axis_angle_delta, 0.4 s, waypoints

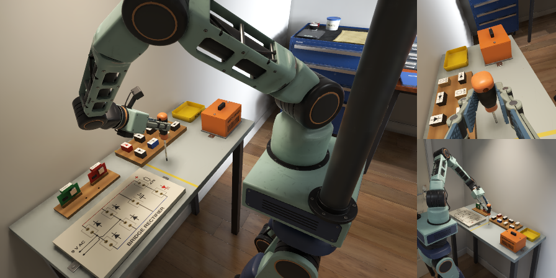R 474 12 176, 2 -81 -59, -100 -1 -1, 32. Base. Camera -75 551 655, 45 -67 -59, -85 -53 -4

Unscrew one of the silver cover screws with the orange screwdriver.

position: -0.1 1.0 -1.2; rotation: -1.00 -0.02 -0.02 5.2; gripper: 0.0
base: 0.0 0.0 0.0
